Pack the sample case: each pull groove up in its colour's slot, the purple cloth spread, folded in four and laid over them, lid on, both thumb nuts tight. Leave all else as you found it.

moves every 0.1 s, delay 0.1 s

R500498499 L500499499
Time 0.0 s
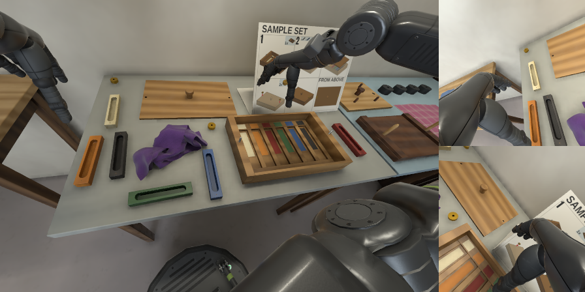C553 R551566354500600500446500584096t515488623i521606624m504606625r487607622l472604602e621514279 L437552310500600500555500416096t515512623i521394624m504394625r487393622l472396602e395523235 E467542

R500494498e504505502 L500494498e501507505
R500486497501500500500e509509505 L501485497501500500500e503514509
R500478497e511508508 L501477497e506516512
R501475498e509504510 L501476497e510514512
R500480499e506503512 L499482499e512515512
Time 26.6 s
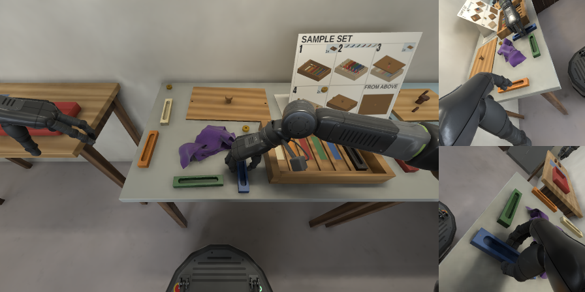C554 R519611312500600500400500499028t515524625i524568626m507568626r490540566l479539559e614558284 L407578308500600500406500465096t515512623i523394624m506394625r490460566l479462560e365551231 E500543

Rt501506498i499499499m499497498
Rt501510498i499497499m499495498r500500497l500500498
Rt501513497i499495499m500494498
Rm500494498r500500497l501500497
R501490499i500494499r500500497
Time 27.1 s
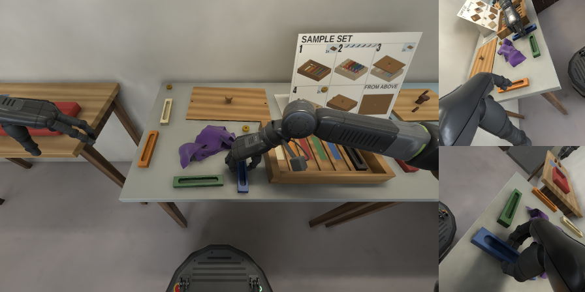C554 R519611312500600500400500499027t515526624i523568625m506567626r490540563l479539557e614558284 L407578308500600500406500465096t515512623i523394624m506394625r490460566l479462560e365551231 E500543

R501475499r500500497l501500498
R501460500m500493498r500500497l500500498e500480502
R501452500500500499500e498475503
R512455502499500497500r500500497l500500498e503477498
R529465505499500497500e510484489
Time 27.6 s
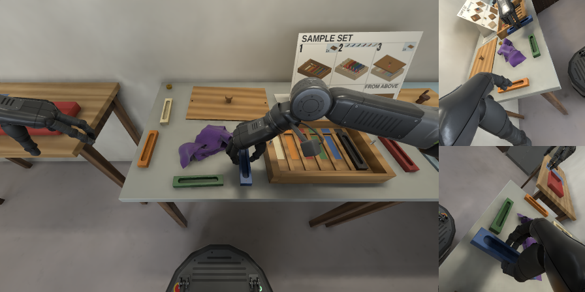C554 R520594312501600500400501499027t515526624i524567625m507567626r491540559l479539554e615550284 L407578308500600500406500465096t515512623i523394624m506394625r490460566l479462560e365551231 E500543

R546480509499500497500r500501498l500501498
R555490510499500497500
R557497511499500496500
R557499511499500496500r499501499l500501499
R556500511499500496500e515498478
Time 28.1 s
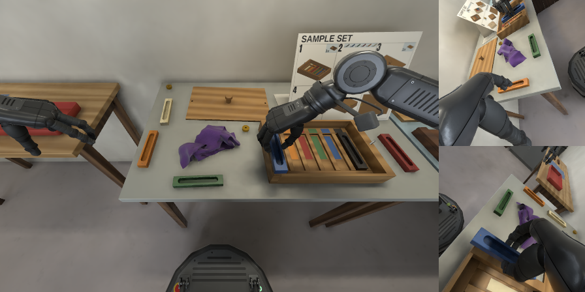C554 R543588317506600499400506499027t515526624i524567625m507567626r491541557l479540552e623548275 L407578308500600500406500465096t515512623i523394624m506394625r490460566l479462560e365551232 E500543

R557499511499500496500
R556499511500500496500r500502499l500501499
R557499511500500496500
R557499511499500496500
R556499511499500496500
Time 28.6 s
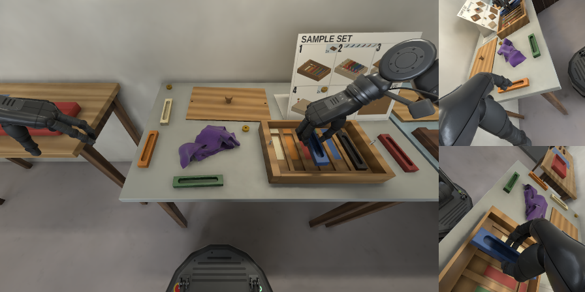C554 R571588323512599498401512499027t515526624i524567625m507567626r490543556l478542551e630549264 L407578308500600500406500465096t515512623i523394624m506394625r490460566l479462560e365551232 E500543

R556501511499500496500e504497492
R555502511499499495500
R548509509
R534521506500500497500
R519531503
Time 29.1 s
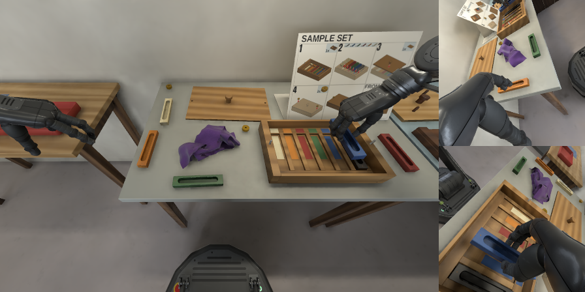C554 R597591328517598496402517498027t515526624i524567625m507567626r490543556l478542550e631548261 L407577308500600500406500465096t515512623i523394624m506394625r490460566l479462560e365551231 E500543

R508534501
R502527500
R500514499
hold
hold
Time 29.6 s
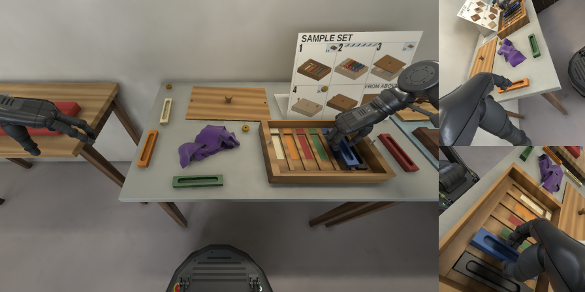C554 R601603329519598496402519499027t515526624i524567625m507567626r490543556l478542550e631552260 L407577308500600500406500465096t515512623i523394624m506394625r490460566l479462560e365551231 E500543

R500499499
hold
Rt500511498
R499499499
hold
R499499499
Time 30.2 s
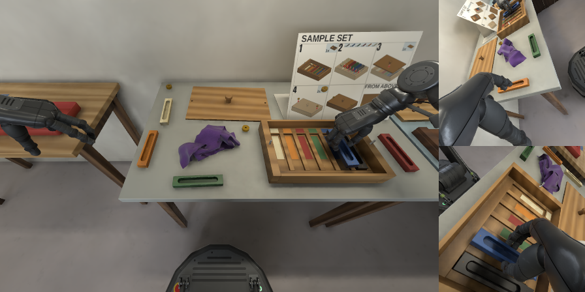C554 R600603329519598496402519499027t515525624i524567625m507567626r490543556l478542550e632552260 L407577308500600500406500465096t515512623i523394624m506394625r490460566l479462560e365551231 E500543

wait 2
R499502499
R499505499
R500506499
R500505499
R500502501
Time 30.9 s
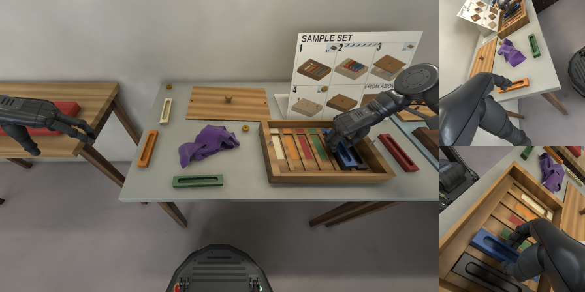C554 R600606329519598496402519499027t515525625i524567625m507567626r490543556l478542550e632553261 L407577308500600500406500465096t515512623i523394624m506394625r490460566l479462560e365551231 E500543

R500501502
R500500501502500500500
R500501498504500500500
R498500497
R497500497502500502500
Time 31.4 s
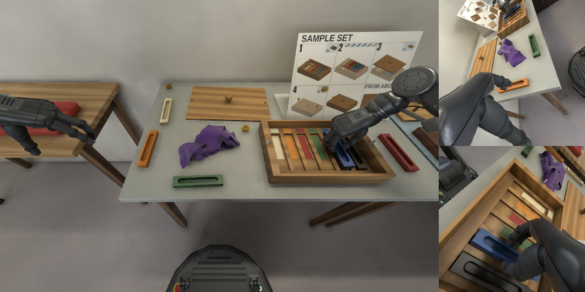C554 R600607330519598499402519499027t515525625i524567625m507567626r490543556l478542550e632553259 L407577308500600500406500465096t515512623i523394624m506394625r490460566l479462560e365551231 E500543

R500501499501500510500
R505503500500500517500
R506502500500500515500e501502497
R503501499
hold
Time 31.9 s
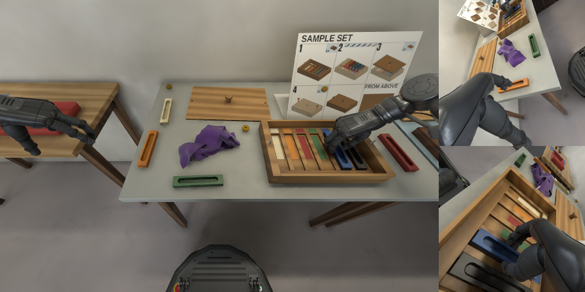C554 R600608330503600500400503499027t514525625i524567625m507567626r490543556l478542550e632555258 L407577308500600500406500465096t515512623i523394624m506394625r490460566l479462560e365551231 E500543

hold
L500499499
hold
Rt501509498i499496499m500496498
Rt500503500i500499500m500499500
Rt500499500i500501500m500501500
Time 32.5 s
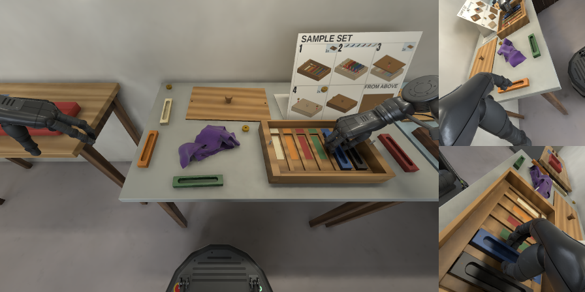C554 R600608330502600500400501499027t514525625i524567625m507567626r490543556l478542550e633554258 L407578308500600500406500465096t515512623i523394624m506394625r490460566l479462560e365551232 E500543

Rt500499500i500501500m500501500
Rt500498500i500502500m500502500
Rt500498500i500503500m500502500
Rt500497500i500503500m500503500
Rt500499500m500503500r500499502l500499501
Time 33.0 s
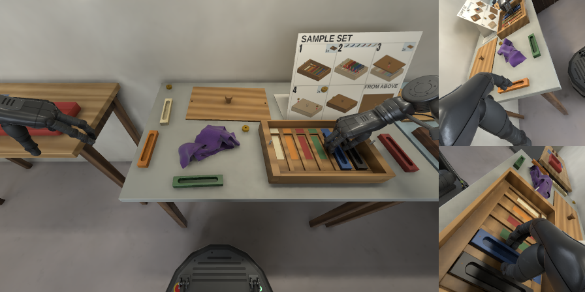C554 R600608330502600500400502499033t514522625i524570626m507570626r490543556l478542550e633555258 L407578308500600500406500465096t515512623i523394624m506394625r490460566l479462560e365551232 E500543

Rr500498506l501498505
Rt501501500l500498504
R500496499l501498503
R500484499r500500502l500499504
R499468499500501500500m499499500r500500502
